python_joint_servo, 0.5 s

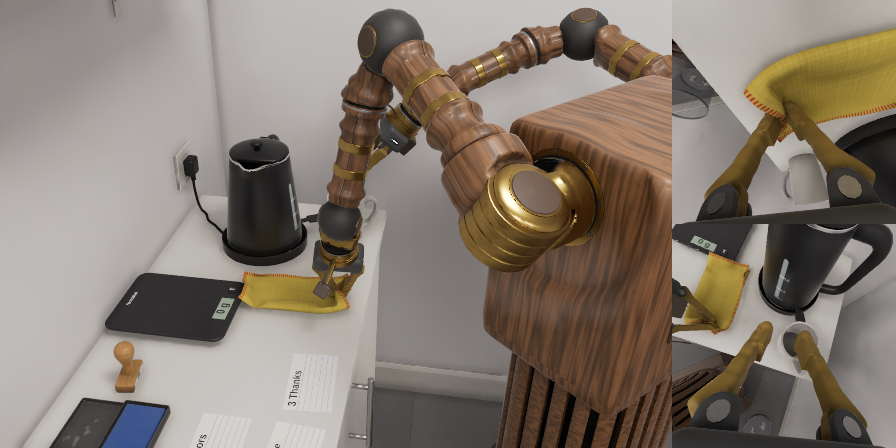R joints 104 14 68 91 78 34 -144, 548 84 916, 40 53 -75, 79 -61 0, 29. L joints 120 -9 -9 118 128 -27 18, 433 213 746, 29 -18 -94, 63 77 5, 2. Torso joints 335. Camera -389 796 1503, 70 -49 -52, -58 -82 0
right.servo_j([1.811, 0.238, 1.183, 1.590, 1.365, 0.589, -2.509])
right.gripper.move(0.029)
left.servo_j([2.095, -0.161, -0.154, 2.062, 2.242, -0.476, 0.308])
left.gripper.move(0.002)
torso.move(0.335)

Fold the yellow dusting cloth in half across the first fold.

right.servo_j([1.812, 0.239, 1.183, 1.591, 1.364, 0.590, -2.508])
left.servo_j([2.151, -0.188, -0.135, 2.115, 2.240, -0.474, 0.307])
left.gripper.move(0.005)
